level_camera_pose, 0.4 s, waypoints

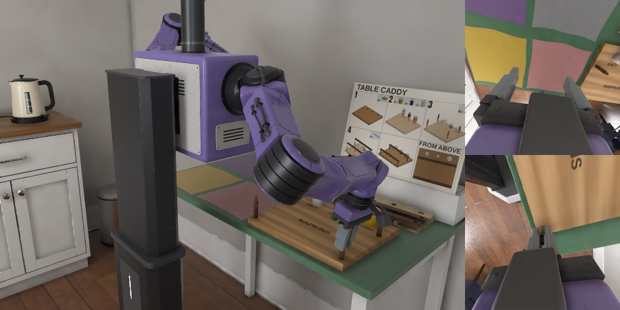R 283 499 884, -12 98 17, 80 0 59, 12. L 68 355 1428, 0 100 0, 65 0 -76, 94. Base. Camera 567, 0 29 96, 100 -1 0
R571625471488598517580500559012 L517589607500600500565500424094 B500500500

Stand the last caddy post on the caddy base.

R571627471488598517581500559000 L517589607500600499565499424094
